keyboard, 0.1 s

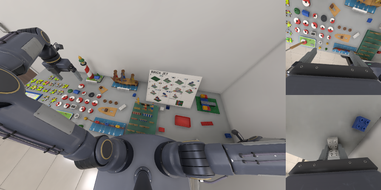R 613 783 66, 0 100 0, 93 0 37, 31. L -428 408 398, 0 100 0, 100 0 -6, 110. Base. Camera 806, 0 83 56, 100 0 0

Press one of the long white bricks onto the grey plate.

R> a1 r6 w3 x30
